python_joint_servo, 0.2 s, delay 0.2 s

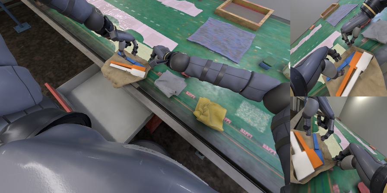R joints 74 12 -95 90 25 -38 74, 558 163 877, 16 38 -91, 76 54 36, 0, tips 13 39 125, 25 48 125, 3 46 125, -10 43 56, -22 42 51. L joints -40 141 5 111 10 7 114, 515 275 917, -5 -9 -99, -87 50 0, 34, tips 15 -22 124, 24 -71 125, 6 -71 125, -10 -41 66, -21 -39 59. Torso joints 655. Base. Head 22 62. Camera 109 25 1347, 43 18 -88, 38 -93 0
right.servo_j([1.292, 0.216, -1.659, 1.576, 0.442, -0.665, 1.285])
right.gripper.move(0.000)
right.move_thumb(0.013, 0.039, 0.125)
right.move_index(0.025, 0.048, 0.125)
right.move_middle(0.003, 0.046, 0.125)
right.move_ring(-0.010, 0.043, 0.056)
right.move_little(-0.022, 0.042, 0.051)
left.servo_j([-0.691, 2.464, 0.079, 1.932, 0.172, 0.130, 1.991])
left.gripper.move(0.034)
left.move_thumb(0.015, -0.022, 0.124)
left.move_index(0.024, -0.071, 0.125)
left.move_middle(0.006, -0.071, 0.125)
left.move_ring(-0.010, -0.041, 0.066)
left.move_little(-0.021, -0.039, 0.059)
torso.move(0.655)
base.move(0.000, 0.000, 0.000)
head.move(0.386, 1.083)

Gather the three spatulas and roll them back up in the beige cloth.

right.servo_j([1.257, 0.234, -1.639, 1.585, 0.376, -0.627, 1.297])
right.move_thumb(0.017, 0.060, 0.117)
right.move_index(0.021, 0.039, 0.121)
right.move_middle(0.005, 0.039, 0.120)
right.move_little(-0.021, 0.042, 0.051)
left.servo_j([-0.724, 2.511, 0.088, 1.961, 0.279, -0.037, 2.086])
left.move_index(0.023, -0.071, 0.125)
left.move_middle(0.006, -0.072, 0.125)
left.move_little(-0.022, -0.039, 0.059)
